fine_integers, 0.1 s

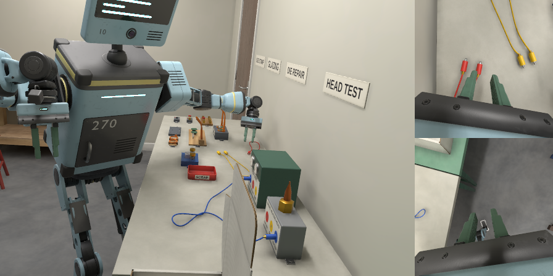R 397 -339 1070, 25 -5 -97, -19 -98 0, 28. L 115 761 872, 30 -41 -86, -80 -60 1, 28. Base. Camera 1235 -586 1367, -70 66 -28, 66 74 8
39685,-33869,106989,30792,-2985,3992,2844,11505,76060,87246,25189,-12633,6836,2842,0,0,0

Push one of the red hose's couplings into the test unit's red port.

39675,-33893,106976,30786,-2984,3985,2844,11116,76546,86903,25181,-12722,6723,2842,-1,-4,0
